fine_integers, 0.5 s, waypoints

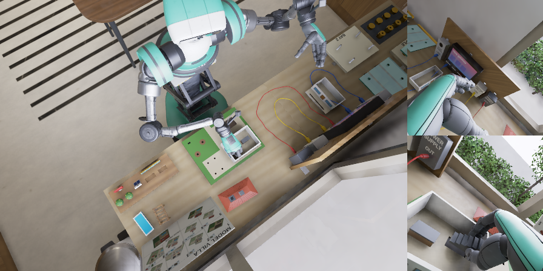R 544 -82 75, 22 -1 -97, 97 1 22, 17, tips 15 29 124, 23 61 125, 7 61 125, -10 43 56, -22 41 51. L 445 313 426, 55 -72 -43, -67 -68 29, 96, tips 15 12 123, 21 -106 124, 4 -106 125, -13 -107 122, -28 -104 102. Base. Camera 640 -355 1261, -21 15 -97, 57 82 1
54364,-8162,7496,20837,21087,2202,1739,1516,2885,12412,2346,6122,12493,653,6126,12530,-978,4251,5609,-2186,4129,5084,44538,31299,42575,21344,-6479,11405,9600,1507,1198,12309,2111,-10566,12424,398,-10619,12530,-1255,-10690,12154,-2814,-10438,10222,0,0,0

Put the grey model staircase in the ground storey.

54322,-8171,6772,20841,21094,2224,241,1610,4169,12009,2253,5464,12297,604,5534,12296,-990,4232,5612,-2152,4131,5082,44538,31321,42562,21339,-6478,11405,9600,1503,1196,12309,2112,-10563,12425,398,-10616,12531,-1257,-10692,12153,-2815,-10436,10223,2,1,2
